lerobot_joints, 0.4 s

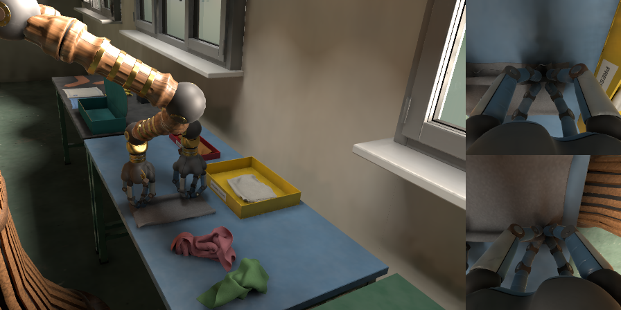R joints 24 66 -130 106 51 -63 -31, 425 -16 22, 0 0 -100, -67 74 0, 15, tips 0 -15 179, 14 0 179, 0 19 179, -14 0 179. L joints 16 59 -108 75 62 -67 -68, 625 -30 22, 0 0 -100, 74 67 0, 21, tips 0 22 176, 18 0 175, 1 -19 174, -17 0 174. Torso joints 546. Base. Camera 84 -1303 808, 46 79 -40, 88 -47 6
{"right_j1.pos": 23.7, "right_j2.pos": 65.9, "right_j3.pos": -130.4, "right_j4.pos": 106.4, "right_j5.pos": 50.7, "right_j6.pos": -63.0, "right_j7.pos": -30.9, "right_grip.pos": 8, "right_thumb_x.pos": 0.0, "right_thumb_y.pos": -15.4, "right_thumb_z.pos": 179.5, "right_index_x.pos": 14.1, "right_index_y.pos": -0.2, "right_index_z.pos": 179.3, "right_middle_x.pos": 0.2, "right_middle_y.pos": 19.0, "right_middle_z.pos": 179.2, "right_ring_x.pos": -14.0, "right_ring_y.pos": 0.3, "right_ring_z.pos": 179.5, "left_j1.pos": 16.0, "left_j2.pos": 59.2, "left_j3.pos": -107.6, "left_j4.pos": 74.9, "left_j5.pos": 62.3, "left_j6.pos": -67.4, "left_j7.pos": -68.1, "left_grip.pos": 11, "left_thumb_x.pos": 0.0, "left_thumb_y.pos": 22.2, "left_thumb_z.pos": 175.9, "left_index_x.pos": 18.1, "left_index_y.pos": -0.3, "left_index_z.pos": 174.5, "left_middle_x.pos": 0.7, "left_middle_y.pos": -18.9, "left_middle_z.pos": 174.3, "left_ring_x.pos": -17.5, "left_ring_y.pos": 0.5, "left_ring_z.pos": 174.1, "t1.pos": 546.0, "forward.pos": 0.0, "left.pos": 0.0, "turn_left.pos": 0.0}

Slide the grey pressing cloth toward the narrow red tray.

{"right_j1.pos": 23.7, "right_j2.pos": 65.9, "right_j3.pos": -130.4, "right_j4.pos": 106.3, "right_j5.pos": 50.7, "right_j6.pos": -63.0, "right_j7.pos": -30.9, "right_grip.pos": 0, "right_thumb_x.pos": 0.0, "right_thumb_y.pos": -10.0, "right_thumb_z.pos": 178.7, "right_index_x.pos": 7.1, "right_index_y.pos": 0.1, "right_index_z.pos": 178.7, "right_middle_x.pos": 0.2, "right_middle_y.pos": 11.9, "right_middle_z.pos": 178.6, "right_ring_x.pos": -9.3, "right_ring_y.pos": 0.3, "right_ring_z.pos": 178.9, "left_j1.pos": 16.0, "left_j2.pos": 59.2, "left_j3.pos": -107.6, "left_j4.pos": 74.8, "left_j5.pos": 62.2, "left_j6.pos": -67.4, "left_j7.pos": -68.1, "left_grip.pos": 8, "left_thumb_x.pos": 0.0, "left_thumb_y.pos": 20.0, "left_thumb_z.pos": 175.9, "left_index_x.pos": 15.1, "left_index_y.pos": -0.3, "left_index_z.pos": 173.7, "left_middle_x.pos": -0.2, "left_middle_y.pos": -16.4, "left_middle_z.pos": 173.9, "left_ring_x.pos": -15.0, "left_ring_y.pos": 0.4, "left_ring_z.pos": 173.6, "t1.pos": 546.0, "forward.pos": -0.1, "left.pos": 0.1, "turn_left.pos": 0.0}
